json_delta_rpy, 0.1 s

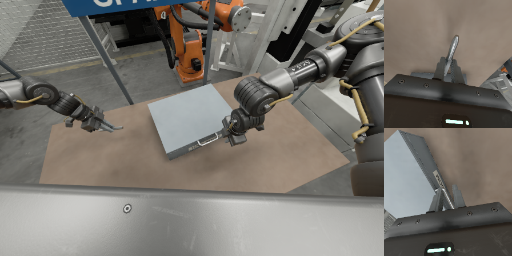R 402 -142 968, 19 6 -98, -93 -30 -20, 23. L 458 428 924, 6 -34 -94, 98 19 0, 15. Base. Head 2 58. Camera 121 1 1492, 53 2 -85, 4 -100 0

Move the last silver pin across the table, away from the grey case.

{"right": {"position": {"x": 0.2, "y": 0.4, "z": 0.0}}, "left": {"position": {"x": -0.2, "y": 0.5, "z": 0.0}, "grip": 0.00}, "base": {"forward": -8.1, "left": -0.2, "turn_left": 2.6}}
